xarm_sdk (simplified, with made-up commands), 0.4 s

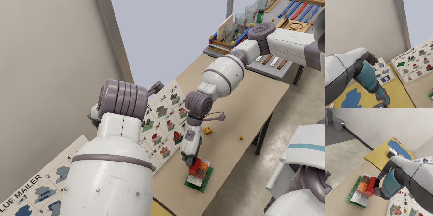R 431 107 144, -1 1 -100, -16 99 1, 17, tips 21 33 152, 23 84 154, 9 56 79. L 520 328 506, 0 0 -100, -100 0 0, 119, tips 22 14 152, 30 -130 154, 6 -130 154. Base. Camera 110 517 1052, 50 -46 -74, -76 -64 -12
right.set_servo_cartesian([431.1, 107.4, 144.0, 179.3, -0.7, -170.6])
right.set_gripper_position(121)
right.move_thumb(21.2, 33.0, 152.5)
right.move_index(22.8, 84.2, 154.4)
right.move_middle(8.8, 56.3, 78.7)
left.set_servo_cartesian([520.3, 328.1, 506.0, -179.7, 0.2, -90.1])
left.set_gripper_position(850)
left.move_thumb(21.5, 13.5, 151.9)
left.move_index(29.9, -129.7, 153.6)
left.move_middle(5.8, -130.2, 154.5)
base.move(0.0, 0.0, 0.0)

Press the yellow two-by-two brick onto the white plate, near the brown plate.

right.set_servo_cartesian([436.0, 91.5, 173.1, 179.0, 0.3, -172.9])
right.set_gripper_position(178)
right.move_thumb(21.1, 27.2, 152.6)
right.move_index(21.6, 88.8, 154.5)
right.move_middle(8.8, 55.6, 86.0)
left.set_servo_cartesian([520.4, 328.2, 505.6, -179.8, 0.2, -90.1])
base.move(-0.1, 0.0, 0.0)
